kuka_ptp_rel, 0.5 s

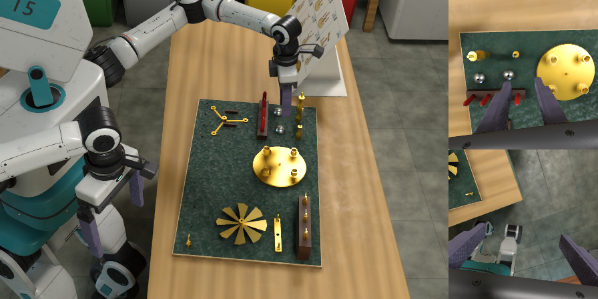R joints 153 32 -122 89 -40 99 -134, 398 -188 1197, 0 0 -100, 0 -100 0, 128. L joints 126 68 -118 82 -81 93 41, 479 489 1010, 8 3 -100, 50 -87 1, 40. Torso joints 332. Base. Camera 888 -716 2137, -31 62 -72, 88 47 2

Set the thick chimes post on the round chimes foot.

R: PTP_REL {A1 0.06, A2 0.04, A3 0.01, A4 0.04, A5 0.02, A6 0.03, A7 0.01}
L: PTP_REL {A1 -7.06, A2 -8.70, A3 0.08, A4 -33.59, A5 3.37, A6 4.21, A7 -17.94}
